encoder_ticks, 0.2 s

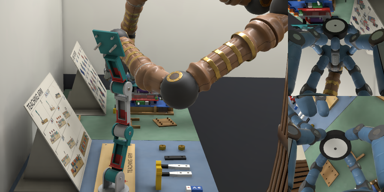R joints -17 104 130 101 -87 -104 10, 633 -208 178, 0 83 -56, 0 -56 -83, 57, tips 0 -39 178, 38 0 178, 0 38 179, -39 0 178. L joints 35 61 -82 106 89 -54 -75, 634 -152 234, 0 -83 -56, 71 40 -59, 52, tips 0 36 179, 35 0 179, 0 -35 179, -35 0 179. Torso joints 398. Base. Camera 506 1751 652, 2 -96 -27, -100 -2 2
1860,3227,3526,3197,1063,867,2164,57,0,-39,178,38,0,178,0,38,179,-39,0,178,2448,2739,1111,3251,3056,1438,1189,52,0,36,179,35,0,179,0,-35,179,-35,0,179,398,0,0,2048

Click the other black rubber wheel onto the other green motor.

1860,3228,3526,3197,1062,866,2165,43,0,-25,172,16,0,169,0,15,169,-18,0,169,2434,2731,1099,3238,3042,1454,1188,52,0,36,179,36,0,179,0,-36,179,-35,0,179,398,0,0,2048
